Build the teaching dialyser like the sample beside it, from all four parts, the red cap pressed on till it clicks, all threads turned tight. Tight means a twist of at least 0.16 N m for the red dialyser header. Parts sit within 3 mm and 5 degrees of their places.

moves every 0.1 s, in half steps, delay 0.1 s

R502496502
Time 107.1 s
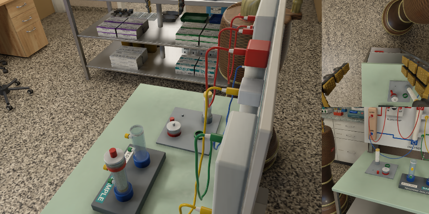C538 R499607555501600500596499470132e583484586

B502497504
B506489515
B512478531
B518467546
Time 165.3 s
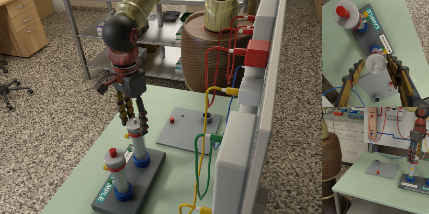C538 R471632402501600500432500574062e520531490

R502496504500500500488
hold
hold
hold
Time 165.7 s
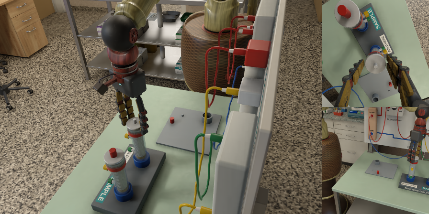C538 R471632402501600500432500573062e519531490

hold
hold
hold
R502496504500500502496
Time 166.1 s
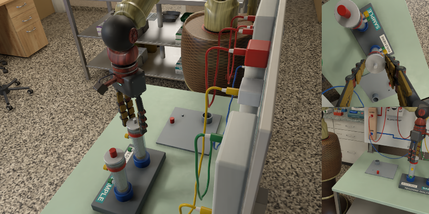C538 R471632402501600500432500573053e519531490

hold
hold
R502496504500500500500
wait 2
R502496504500546500500
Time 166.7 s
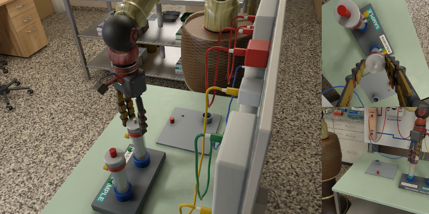C538 R471632402500600500432500573053e520531491

R502496504498592500500
R502498504498618500500
R502498504498618498500
R502498504498618498500
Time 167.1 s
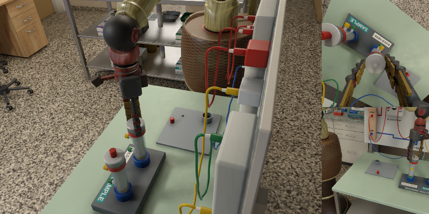C538 R471632402499600500487500599053e520531491

R502496504498620498500
R502496504498620498500
R502496504498618498500
R503496506498618498500
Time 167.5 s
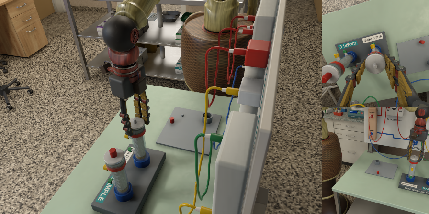C538 R471632402500600500564500577053e520531491

R503496506498620500500
R503496506498620500500
R503496506500618500500
R503496506500618498500
